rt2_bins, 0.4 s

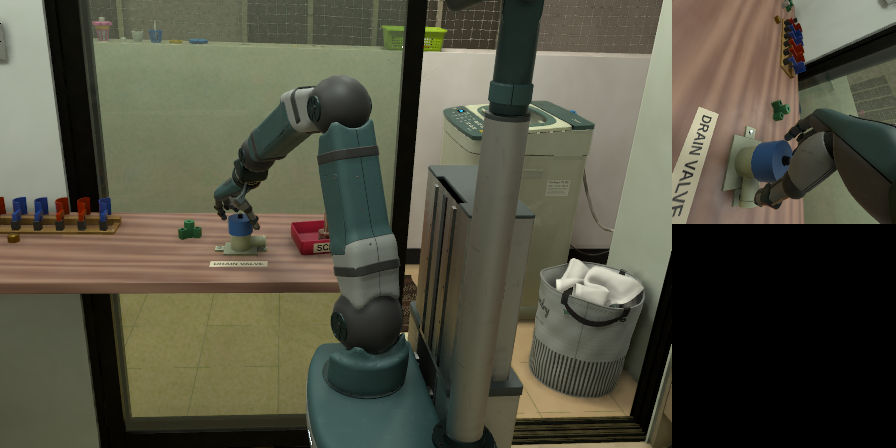R 288 -516 77, -24 -31 -92, 79 -61 0, 57, tips 15 -2 124, 15 96 125, 6 44 74. Base. Camera 218 878 622, -11 -92 -37, -99 10 4

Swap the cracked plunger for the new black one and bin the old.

0 128 128 129 127 128 128 132 128 138 128 128 117 128 128 128 128 128 128 128
